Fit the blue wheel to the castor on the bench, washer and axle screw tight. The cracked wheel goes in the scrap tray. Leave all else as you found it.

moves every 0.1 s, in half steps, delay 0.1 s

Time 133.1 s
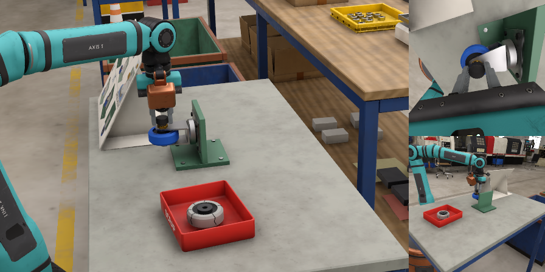C523 R463665662500600499600500502031

R500498500502578500500
R500498500500578500500
R500498500500574500500
R500498500500554500500
hold
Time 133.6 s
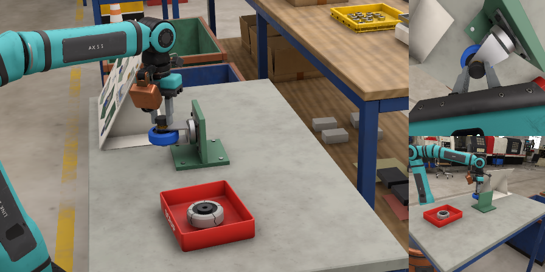C523 R463665662500600500589500454032

hold
hold
hold
R499498498500504500529
hold
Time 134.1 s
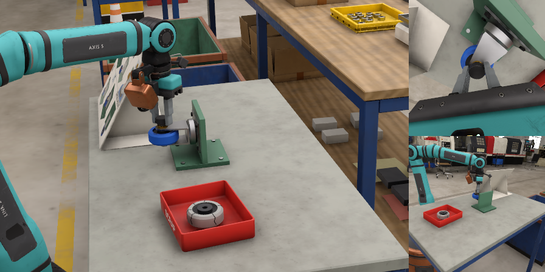C523 R463665662500600500585500447034

hold
hold
R497496499500500500540
R497478499500500500540
R496458498502500499529
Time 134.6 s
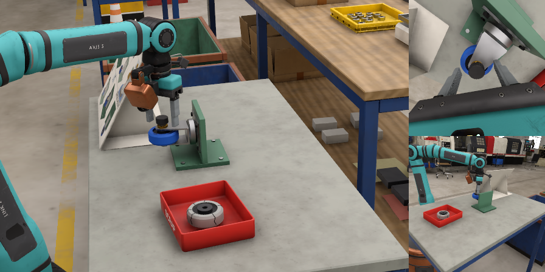C523 R463665662500600500584500446092

R491440494508500495500
R485432488517500489500
R476440482527500483500
R472450478533500477500
R468462476536500475500
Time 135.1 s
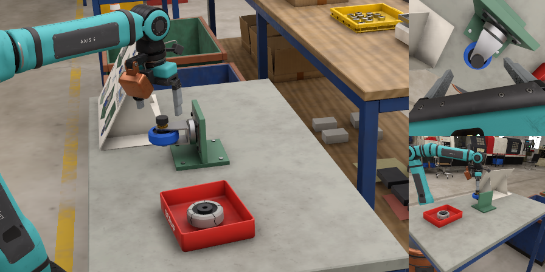C523 R461654661506599509584500446110

R467468474537500476500
R468468476537500476500
R468470476539500475500
R468468476539500475500
R467468474539502475500
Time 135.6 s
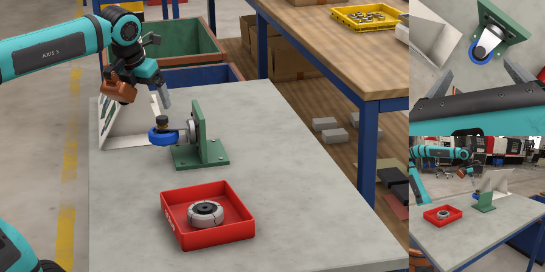C523 R455647656522591535584500446110

R468468476535500477500
R472472478531500478500
R480480484521500484500
hold
hold
